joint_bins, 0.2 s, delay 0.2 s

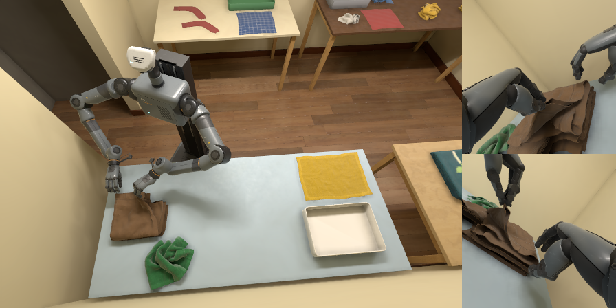R joints 46 68 -87 105 -63 -34 139, 567 -102 72, 58 30 -76, 67 35 65, 41, tips 17 18 123, 26 76 124, 6 76 125, -15 76 121. L joints 58 66 -94 120 -31 -47 114, 555 53 125, 54 -22 -81, -75 32 -58, 0, tips 16 -40 124, 24 -52 125, 6 -48 125, -13 -47 121. Torso joints 650. Base. Camera 720 690 1329, -43 -18 -88, -37 93 0

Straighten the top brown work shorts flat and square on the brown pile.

128 128 128 128 128 128 128 109 128 128 128 128 128 128 128 128 128 128 128 128 117 125 128 122 108 125 138 0 128 128 128 128 128 128 128 128 128 128 128 128 128 128 128 128
